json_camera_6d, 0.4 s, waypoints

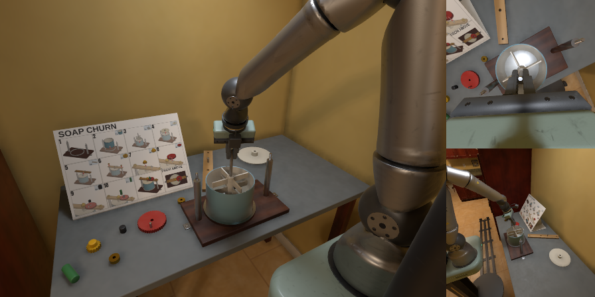R 26 18 749, -4 67 74, 100 -2 7, 9. Camera 1401, 1 -88 -47
{"arm": {"position": [0.026, 0.018, 0.749], "rotation": [-0.057, -0.745, 0.664, 0.998, -0.018, 0.065], "gripper": 0.009}}

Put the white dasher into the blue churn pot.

{"arm": {"position": [0.026, 0.038, 0.759], "rotation": [-0.057, -0.745, 0.665, 0.998, -0.018, 0.065], "gripper": 0.000}}
